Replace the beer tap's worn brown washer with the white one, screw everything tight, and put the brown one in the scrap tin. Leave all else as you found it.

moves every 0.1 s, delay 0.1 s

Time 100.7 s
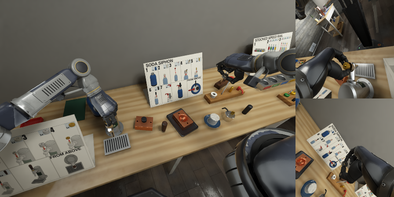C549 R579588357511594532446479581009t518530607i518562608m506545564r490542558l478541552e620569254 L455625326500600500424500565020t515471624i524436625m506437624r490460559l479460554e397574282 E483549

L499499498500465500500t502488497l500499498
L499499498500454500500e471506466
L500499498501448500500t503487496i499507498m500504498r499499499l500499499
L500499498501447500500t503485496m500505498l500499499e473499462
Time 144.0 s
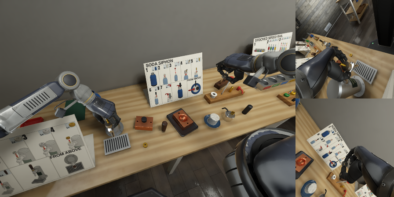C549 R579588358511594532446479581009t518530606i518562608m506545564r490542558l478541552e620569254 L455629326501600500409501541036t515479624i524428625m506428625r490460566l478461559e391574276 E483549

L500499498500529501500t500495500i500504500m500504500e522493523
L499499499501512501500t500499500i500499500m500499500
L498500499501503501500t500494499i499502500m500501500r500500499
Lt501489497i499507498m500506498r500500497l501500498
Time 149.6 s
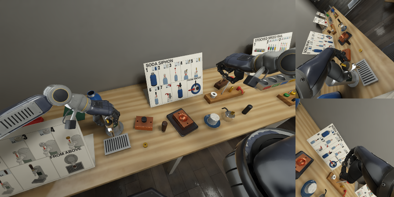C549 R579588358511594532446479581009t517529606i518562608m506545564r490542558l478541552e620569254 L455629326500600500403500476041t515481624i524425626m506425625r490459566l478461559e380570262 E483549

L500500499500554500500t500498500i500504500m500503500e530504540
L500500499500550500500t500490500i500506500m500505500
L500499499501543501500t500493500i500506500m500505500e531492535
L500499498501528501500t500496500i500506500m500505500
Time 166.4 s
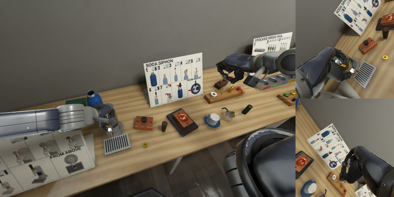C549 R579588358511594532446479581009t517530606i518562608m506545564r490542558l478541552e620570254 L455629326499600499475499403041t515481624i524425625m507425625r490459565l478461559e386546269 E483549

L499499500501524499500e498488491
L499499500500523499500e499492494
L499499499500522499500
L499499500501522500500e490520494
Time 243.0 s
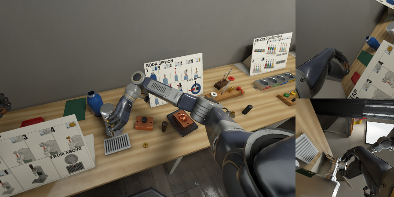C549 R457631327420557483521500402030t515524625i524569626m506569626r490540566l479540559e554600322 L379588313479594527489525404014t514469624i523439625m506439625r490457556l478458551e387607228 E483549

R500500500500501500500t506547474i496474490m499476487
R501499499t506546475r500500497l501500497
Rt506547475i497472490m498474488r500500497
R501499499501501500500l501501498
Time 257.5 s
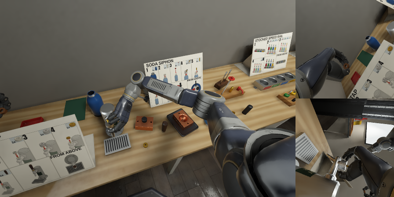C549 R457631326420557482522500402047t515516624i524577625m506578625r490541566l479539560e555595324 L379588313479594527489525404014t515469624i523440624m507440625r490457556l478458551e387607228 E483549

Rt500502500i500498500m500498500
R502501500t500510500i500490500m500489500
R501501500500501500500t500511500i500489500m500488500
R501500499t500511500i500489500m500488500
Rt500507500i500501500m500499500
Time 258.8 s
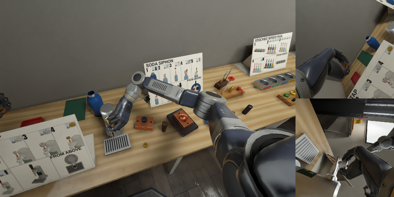C549 R457632327420558484520500402027t513527624i521568625m504568625r490540561l479540555e556595324 L379588313479594527489525404014t515469624i523439625m506440625r490457556l478458551e387607228 E483549

R500498496500516501500
R499498496500520501500
R498497497500521501500r500501498l500501498
R498497497500521501500t511549473i501476491m504475488e523508487
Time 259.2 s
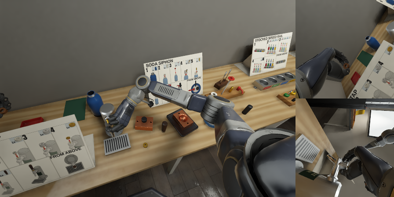C549 R457632326419558502498500400027t510525624i520566624m501567625r490541558l479540553e566600319 L379588313479594527489525404014t515469624i523439625m506440625r490457556l478458551e386607228 E483549

R497497498500521501500
R496498499500522501500i499479492m504474488r500501499l500501499
R496500499500521501500
R495501500501521501500e515500492
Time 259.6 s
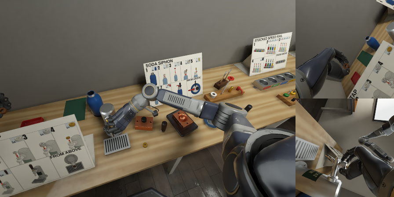C549 R457631326422558522473500404025t515526624i524564624m502567625r490542557l478541551e573601315 L378588314479594527489525404014t515469624i523439625m506440625r490457556l478458551e386607229 E483549

R495500500501521501500 Lt500490497
R495500501501521501500
R493500502501521501500t505545476i497479492m500474487
R493500503501520501500
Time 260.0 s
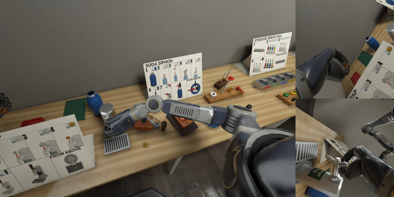C549 R457632325433558546444501417021t516529623i523562623m505567625r490543556l478541551e580599314 L378588314478594527489525404014t514469624i523439625m506440625r490457556l478458551e385607229 E483549

R492500504500519501500e496516491
R491499506500519502500t504540478m502476489e489542473
R491499507501520502500e482552462
R492498509501516501500t505542476
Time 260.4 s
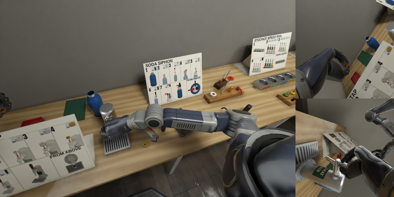C548 R457632324445558560427500432016t517531623i522558623m504565624r490543556l478541551e579606309 L378588314478594527489525404014t514469624i523439625m506440625r490457556l478458551e385607230 E483549

Rt503538479i498486494m500479490
Rt501533483i499489496m499481492
R496500513t500529486i499493497m499484493l500500501
Rt499524490i499495499m499487495
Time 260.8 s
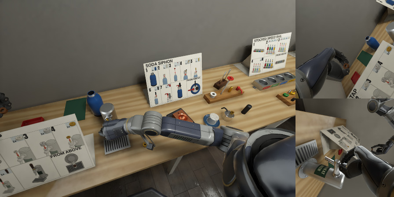C548 R457631323453559566419500442013t520533623i523556622m507564624r490543556l478541551e575616301 L378588314479594527489525404014t514469624i523439625m506439625r490457556l478458551e386607230 E483549

Rt498518493i499497499m499489496r500500501
Rt498516494i499501501m499488495
Rt497504500i500513504m498484488r500500501
Rt496481504i499531506m498477471r500499502l501500501
Rt495462502i495539503m498479460r500497504
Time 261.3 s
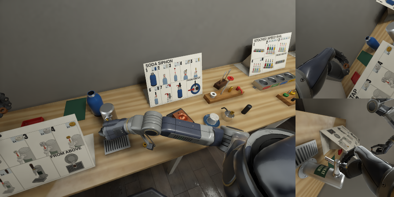C548 R457631324453558566419500442019t521531623i523564625m506565622r490543557l478541552e575616301 L378588314479594527489525404014t514469624i523439625m506439625r490457556l478458551e386607230 E483549

Rt494460499i493533497m500481456r500499504l500499504
R499502505500500501500t496472496i494519495m501496478r500499504l501498507
Rm501498492 Lt502490498m500504499
Rm501500496r500500502l501499503
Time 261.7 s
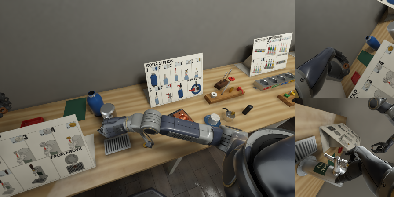C549 R457632325454558567418500443068t515490624i516602625m506543578r490540562l479540557e576616299 L379589314479594527489525404014t514469624i523439625m506439625r490457556l478458551e387607228 E483549

Rm500501497r500500502l500500501
Rr500500502
Rr500500502
hold
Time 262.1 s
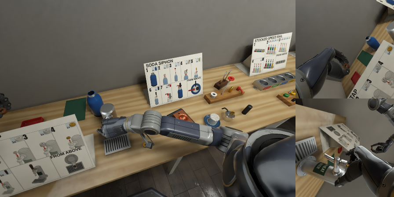C549 R457631325453557567418500443070t515488623i516601625m506544575r490540565l479539559e576616300 L379588313479594527489525404014t515469624i523439625m506440626r490457556l478458551e387607229 E483549

hold
hold
hold
hold
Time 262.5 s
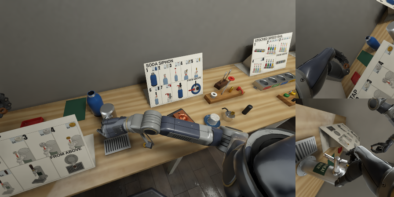C549 R457631325453557567418500443070t515488623i516601625m506544574r490540566l479539559e576616300 L379589313479594527489525404014t515469625i523439625m506440626r490457556l478458551e387607228 E483549

hold
hold
hold
hold
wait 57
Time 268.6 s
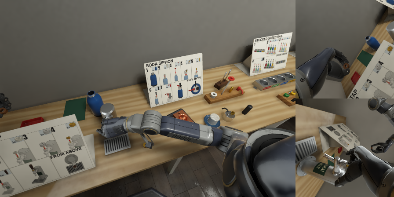C549 R457631325453557567418500443071t515488623i515604624m506544574r490540566l479539559e576616300 L379589313479594527489525404014t515469625i523439625m506440626r490457556l478458551e387607228 E483549

hold
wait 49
R501489499
R501478499
R501473499
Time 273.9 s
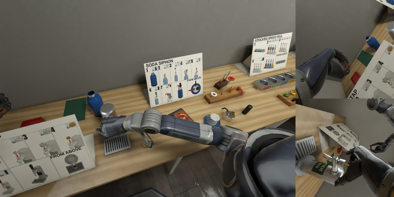C549 R456628325453557567418500443071t515488623i515604624m506544574r490540566l479539559e575615300 L379588313479594527489525404014t515469625i523439625m506440626r490457556l478458551e387607228 E483549

R502472500
R505474499498501500500
R508479498495503499500t500510502i499496501
R509486499491507499500t500516501i499488501
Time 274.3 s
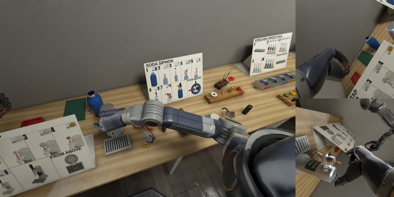C549 R458616325455560566417499445069t515490623i515602625m506544574r490540566l479539559e574611307 L379589313479594527489525404014t515469625i523439625m506440626r490457556l478458551e387607228 E483549

R508493499487510498500t500516498i500488501
R508498499485511498500t500512493i500491498
R509500499485511498500t500511486i500492490
R511501499485511498500t501510485i501489482
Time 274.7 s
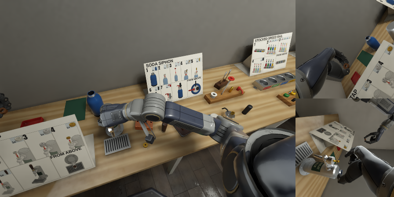C549 R462615325467575558409491459040t515510617i515586623m506544574r490540566l479539559e571612307 L379589313479594527489525404014t515469625i523439625m506440626r490457556l478458551e387607228 E483549

R512502499485511498500t501510489i501490484
R512502499485510498500t500505495i501492492
R512503500485510498500t500504498i500497498
R513506500485511498500
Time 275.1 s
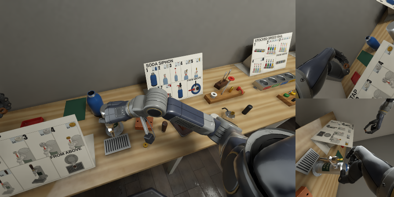C549 R467617324477587543404486477026t516519606i516575608m506544574r490540566l479539559e570613306 L379588313479594527489525404014t515469625i523439625m506440626r490457556l478458551e387607228 E483549

R514509500485511498500t501508499i501494498m500500498r500500498l500500499
R515513500485511498500t500501500i500497499m500500499r499500500l500499500
R515517499485511498500t500506499i501492498m500500498r500500498l500500498
R516521499485510498500t500497500i499502501m500500501r500500501l500500501
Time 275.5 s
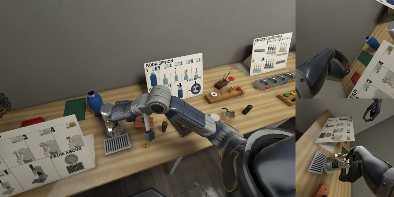C549 R473622324485595527401486494020t516523606i517571606m506544573r490540565l479539559e571615303 L379589313479594527489525404014t515469625i523439625m506440626r490457556l478458551e387607228 E483549

R516523499486510498500t500497501
R517526499489513499500r500500502e507514474
R517527499493515500500
R516528498496517501500i500501500
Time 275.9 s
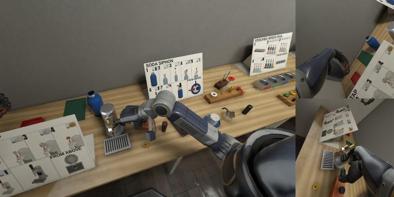C549 R481634323490599511402488518023t516521607i517573607m506544574r490540566l478539560e574623289 L379588313479594527489525404014t515469625i523439625m506440626r490457556l478458551e387607228 E483549

R516529497498518501500e498520447
R516530497499518502500e507510453
R516531497500518502500e517500463
R517535498500519501500e524493473
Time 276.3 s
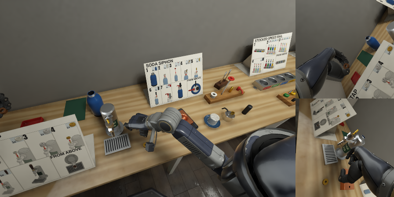C549 R487648323490599511411486544023t516521607i517574607m506544574r490540566l478539560e578628269 L379588314479594527489525404014t515469625i523439625m506440626r490457556l478458551e387607229 E483549

R518538497499518501500e528487484
R518539496499518502500e528485492
R517539496499517502500e523486496
R514532497499514502500e514491497
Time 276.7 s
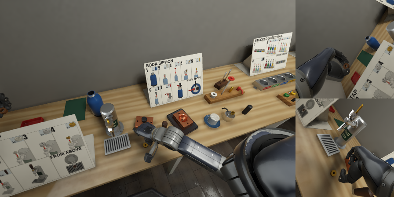C549 R494665322491599512427485566023t516521607i517574607m506544574r490540566l478539560e589622264 L379588314479594527489525404014t515469625i523439625m506440626r490457556l478458551e387607229 E483549

R510523498499510501500e507495497
R505512498e502498499
R502503499500501500500e501500500
Re500501500
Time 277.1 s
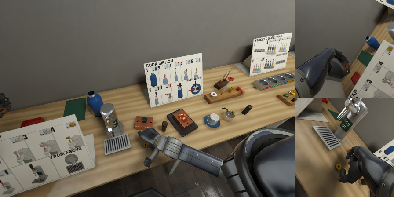C549 R497671321491599512433485573023t516521607i517574607m506544574r490540566l478539560e591621263 L379589314479594527489525404014t515469625i523439625m506440626r490457556l478458551e387607229 E483549

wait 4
R500499499
hold
hold
hold
R500509502495501496500e495502515
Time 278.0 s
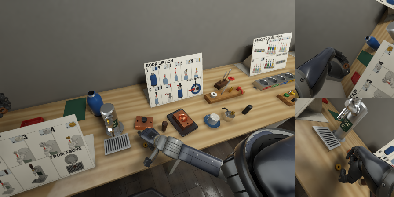C549 R497671321491599512433485573023t516521607i517574607m506544574r490540566l478539560e591621263 L379588314479594527489525404014t515469625i523439625m506440626r490457556l478458551e387607229 E483549

R499518504491501493500e490503526
R498521503491500494500e489504521
R500520501494500496500e491505510
R501518500e494504502
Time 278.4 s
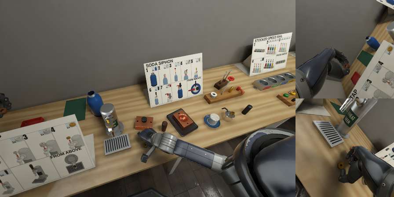C549 R496678322498600502433497574023t516521607i517574607m506544574r490540566l478539560e587623270 L379589314479594527489525404014t515469625i523439625m506440626r490457556l478458551e387607229 E483549

R501515499t501504500i501496501
R501509499t501512500i501488501
R501503500500499500500i501488500
Rt500501499i500499499m500500499r500500499l501500499
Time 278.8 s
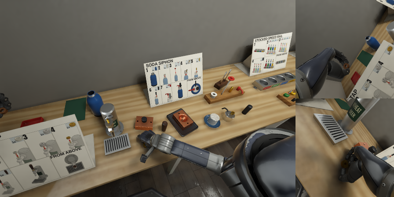C549 R496684322499600500433499574013t517527607i517566608m506544574r490540566l478539560e586623271 L379588314479594527489525404014t515469625i523439625m506440626r490457556l478458551e387607229 E483549

Rt500500498i500500498m500500497r500500497l501500497
hold
R501501499500499500500t500502499i500498499m500500497r500500497l500500497
R501500499t500503500i500497500m500500497r500500497l500500498
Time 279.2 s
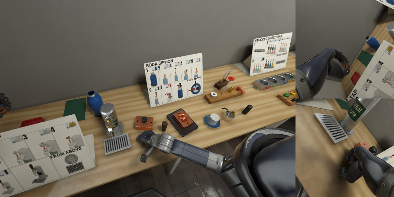C549 R496684322500600500432500573013t517528606i517567606m506544571r490540563l479539557e586623271 L379589314479594527489525404014t515469625i523439625m506440626r490457556l478458551e387607229 E483549

Rm500500497r500500497l500500498
Rm500500497r500500497l501501498
Rt500503499m500500497l501501498
R501499499i500497499m500500497r500501498l500501498
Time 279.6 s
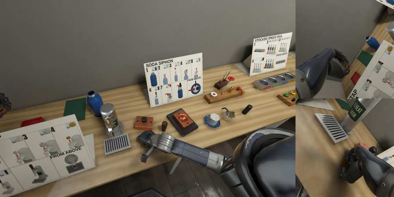C549 R496684322500600500432500573012t517528606i517566607m506544568r490540560l479540555e586623271 L379588314479594527489525404014t515469625i523439625m506440626r490457556l478458551e387607229 E483549

R501489499
R501476499
R501465500i501496499m500501499r499501499l500501499
R500458499
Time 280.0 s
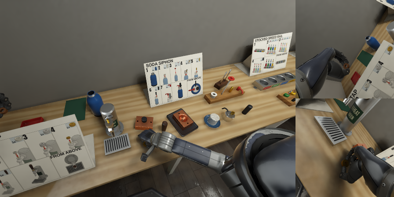C549 R497677322500600500432500573012t517528606i517566607m506544565r490541558l479541553e587622273 L379588314479594527489525404014t515469625i523439625m506440626r490457556l478458551e387607229 E483549

R497458499501498500500e497501506
R495462500501496500500
R493468500501490500500
R493474499503484500500
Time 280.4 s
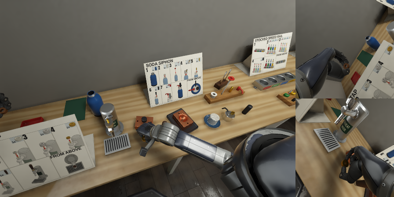C549 R495661322500600501430499571012t517528606i518566607m506545564r490542558l478542552e586622275 L379588314479594527489525404014t515469625i523439625m506440626r490457556l478458551e387607229 E483549

R492476499504482501500
R491476500503482501500
R490476500503482501500
R490477500503482501500
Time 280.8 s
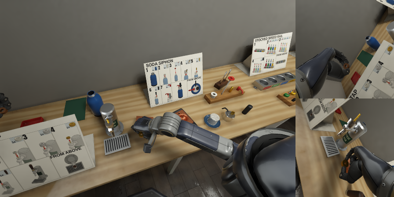C549 R491650323499600505414496551012t517528606i518566607m506545564r490542558l478542552e588617285 L379588314479594527489525404014t515469625i523439625m506440626r490457556l478458551e387607229 E483549

R490477500503482502500
R489477500503482502500
R489477500504482501500
R490478500504482501500
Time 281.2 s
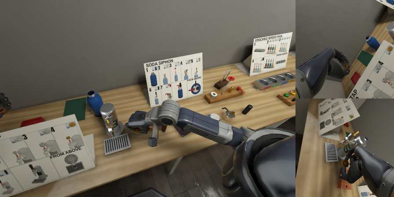C549 R485639323494599510403492521012t517528606i518566607m506545564r490542558l478542552e588607300 L379588314479594527489525404014t515469625i523439625m506440626r490457556l478458551e387607228 E483549

R490480500503483501500
R490481500503483501500
R490481500503482501500
R490482500503482501500
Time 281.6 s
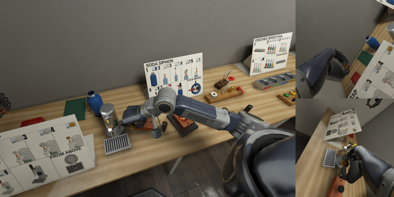C549 R481630323490599513401491494012t517528606i518566607m506545564r490542558l478542552e585600309 L379588313479594527489525404014t515469625i523439625m506440626r490457556l478458551e387607228 E483549

R490484500503482501500
R490486500503482501500 Lt500490497i499507497
R490487501501482500500e485485518
R490487501500482498500
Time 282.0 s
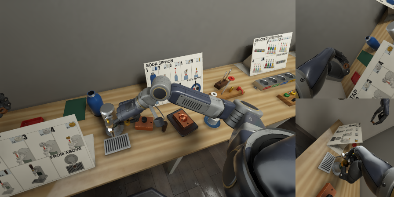C549 R476624324486598514405491470012t517528606i518566607m506545564r490542558l478542552e581596315 L379588313479594527489525404014t515469624i523440625m506440626r490457556l478458551e387607228 E483549

R490488501500482497500
R489489500499482497500
R489490500499482497500
R489492501499482496500
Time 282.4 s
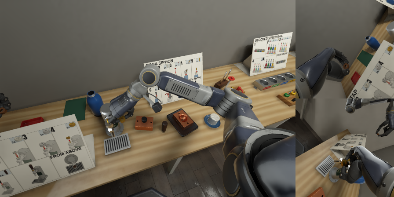C549 R471618324487599509418494442012t517528606i518566607m506545564r490542558l478542552e568588324 L379588313479594527489525404014t513469624i523440625m506440626r490457556l478458551e387607228 E483549

R489493501500483496500t501503499r500501500 Lt503490497m500505498
R489494500500483497500
R490495500499482497500e470487509
R490496501499482497500e468485508
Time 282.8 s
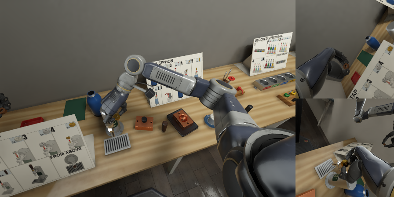C549 R466616325490599506434498425012t518528606i518566607m506545564r490542558l478542552e559584328 L379588313479594527489525404014t514469624i523440625m506440625r490457556l478458551e387607228 E483549

R490496501500482496500e467486506
R490496500500482496500e465488504
R489497500499482497500e465488502
R490498500499482497500e466487500
